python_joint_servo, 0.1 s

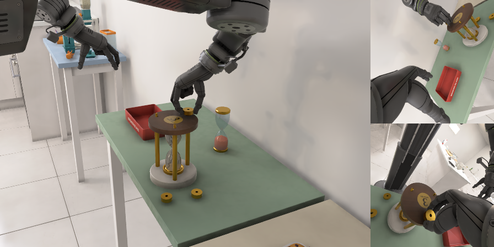R joints 77 28 -104 71 125 -71 -104, 481 -99 174, 0 0 -100, -70 72 0, 20, tips 12 23 104, 20 56 105, 5 55 106, -9 36 47, -18 35 43. L joints 62 69 -91 133 27 -54 37, 431 210 229, 20 24 -95, -77 64 0, 81, tips 13 11 103, 20 -89 104, 5 -89 105, -8 -34 56, -18 -32 50. Torso joints 931. Base. Camera -127 -685 533, 65 63 -42, 70 -71 1
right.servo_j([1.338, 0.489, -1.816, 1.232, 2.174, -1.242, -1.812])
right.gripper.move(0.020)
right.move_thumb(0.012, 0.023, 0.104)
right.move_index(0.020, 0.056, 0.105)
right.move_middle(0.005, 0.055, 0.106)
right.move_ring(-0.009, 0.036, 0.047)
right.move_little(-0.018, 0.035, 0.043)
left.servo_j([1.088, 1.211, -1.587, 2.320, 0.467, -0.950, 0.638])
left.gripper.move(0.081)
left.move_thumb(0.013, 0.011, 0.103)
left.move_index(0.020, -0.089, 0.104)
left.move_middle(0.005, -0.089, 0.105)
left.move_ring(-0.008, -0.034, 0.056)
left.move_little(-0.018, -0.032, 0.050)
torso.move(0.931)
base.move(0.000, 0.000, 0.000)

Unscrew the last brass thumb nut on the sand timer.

right.servo_j([1.339, 0.490, -1.817, 1.235, 2.173, -1.241, -1.809])
right.gripper.move(0.005)
right.move_thumb(0.012, 0.029, 0.103)
right.move_index(0.020, 0.054, 0.105)
right.move_middle(0.005, 0.052, 0.105)
right.move_little(-0.018, 0.034, 0.044)
left.move_thumb(0.013, 0.010, 0.103)
left.move_index(0.019, -0.089, 0.104)
left.move_ring(-0.008, -0.034, 0.055)
left.move_little(-0.017, -0.032, 0.050)
